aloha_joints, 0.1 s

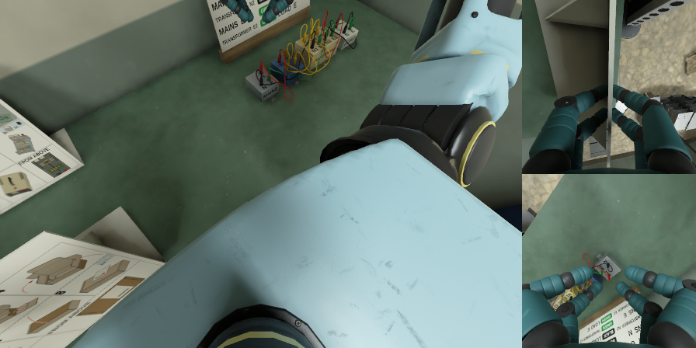R joints -40 119 53 98 113 -95 -17, 459 -332 330, 0 0 -100, 68 74 0, 33, tips 19 -24 109, 19 24 109, -19 17 131, -19 -17 131. L joints 100 95 -82 127 108 -115 37, 290 377 282, -21 0 -98, -98 -3 21, 0, tips 19 6 129, 19 -6 130, -19 -6 130, -19 6 130. Torso joints 771. Base. Head -40 68. Camera 96 -36 596, 29 -25 -92, -64 -76 0
[1.752, 1.657, -1.431, 2.209, 1.879, -2.011, 0.648, 0.00, 0.019, 0.006, 0.129, 0.019, -0.006, 0.130, -0.019, -0.006, 0.130, -0.019, 0.006, 0.130, -0.706, 2.081, 0.923, 1.712, 1.966, -1.651, -0.291, 0.29, 0.019, -0.024, 0.109, 0.019, 0.024, 0.109, -0.019, 0.017, 0.131, -0.019, -0.017, 0.131, 0.771, 0.000, 0.000, 0.000, -0.700, 1.180]

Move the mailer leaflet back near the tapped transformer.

[1.732, 1.505, -1.398, 2.244, 1.960, -1.961, 0.920, 0.00, 0.019, -0.020, 0.112, 0.019, 0.033, 0.096, -0.019, 0.033, 0.096, -0.019, -0.033, 0.095, -0.705, 2.079, 0.923, 1.714, 1.966, -1.651, -0.291, 0.29, 0.019, -0.024, 0.109, 0.019, 0.024, 0.109, -0.019, 0.017, 0.131, -0.019, -0.017, 0.131, 0.771, 0.000, 0.000, 0.000, -0.699, 1.180]
